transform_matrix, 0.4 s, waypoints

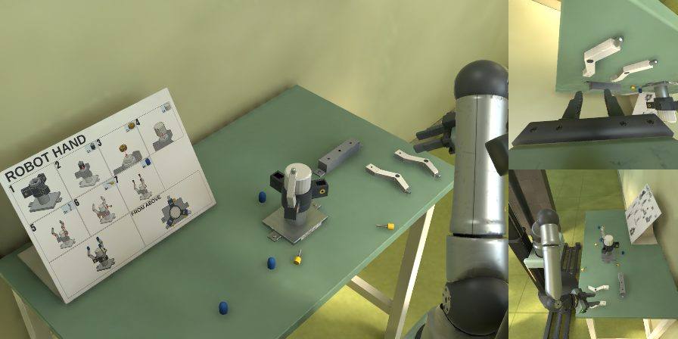R 415 -426 73, 75 34 -57, -45 89 -5, 40. Base. Camera -166 775 1073, 53 -54 -65, -72 -70 0
matrix: -0.493 -0.449 0.745 0.415 -0.296 0.892 0.341 -0.426 -0.818 -0.052 -0.573 0.073; gripper: 0.040
base: 0.000 0.000 0.000

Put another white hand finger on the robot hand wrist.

matrix: -0.521 -0.415 0.745 0.416 -0.240 0.910 0.339 -0.430 -0.819 -0.003 -0.574 0.015
